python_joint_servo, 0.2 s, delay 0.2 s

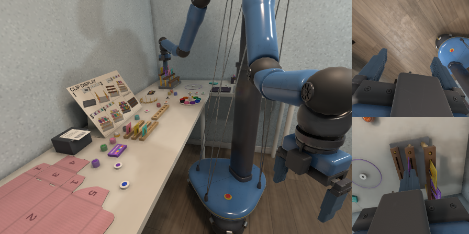R joints 80 31 77 0 -108 -127, 170 -738 178, 0 1 -100, 73 -68 0, 1. L joints 64 27 77 0 -104 -64, 307 676 147, 0 0 -100, 0 -100 0, 94. Torso joints 773. Base. Camera 626 856 473, -28 -86 -43, -94 34 -7
right.servo_j([1.400, 0.534, 1.336, 0.002, -1.876, -2.217])
right.gripper.move(0.001)
left.servo_j([1.113, 0.469, 1.341, 0.000, -1.811, -1.113])
left.gripper.move(0.094)
torso.move(0.773)
base.move(0.000, 0.000, 0.000)

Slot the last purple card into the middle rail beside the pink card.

right.servo_j([1.408, 0.553, 1.289, -0.002, -1.842, -2.224])
right.gripper.move(0.000)
left.servo_j([1.113, 0.468, 1.343, 0.000, -1.811, -1.113])
